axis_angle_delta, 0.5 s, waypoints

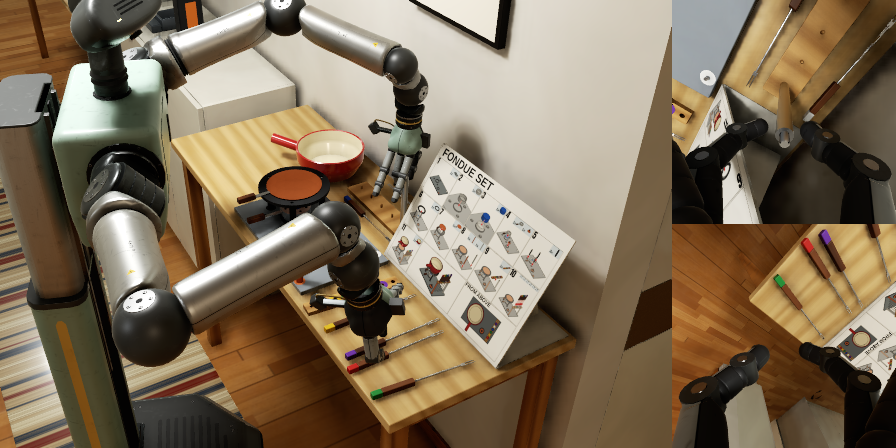R 483 -424 204, 25 23 -94, 30 90 30, 26, tips 0 -23 145, 23 102 129, 0 21 147, -23 103 129. L 662 145 155, 0 0 -100, 65 76 0, 28, tips 0 24 145, 23 -103 129, 0 -22 146, -23 -99 132. Base. Camera 265 -1345 1135, 12 80 -59, 99 -16 -1

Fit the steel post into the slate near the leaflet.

right position: 0.0 0.0 0.0; gripper: 2.6; thumb: 0.0 0.0 0.0; index: 0.0 0.0 0.1; middle: 0.0 0.0 0.0; ring: 0.0 0.0 0.0
left position: 0.0 0.0 0.0; gripper: 1.7; thumb: 0.0 -0.6 0.0; index: 0.0 0.0 0.0; middle: 0.0 0.6 0.0; ring: 0.0 -0.4 -0.4
base: 0.0 0.0 0.0
